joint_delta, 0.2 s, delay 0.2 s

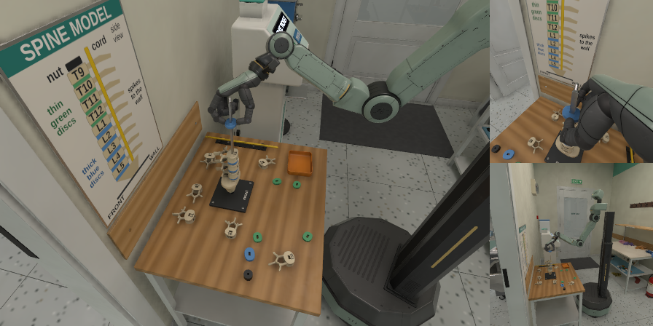R joints -24 25 96 28 -82 9, 598 385 336, -23 44 -87, 86 50 3, 16, tips 23 31 129, 23 80 130, 8 53 81, -13 49 72. Torso joints 737. Base. Camera 179 884 825, 42 -57 -71, -81 -59 -1

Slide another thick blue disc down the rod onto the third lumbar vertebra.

R500464424511601446497t500502499i500497499m500500500r500500500 B500500500
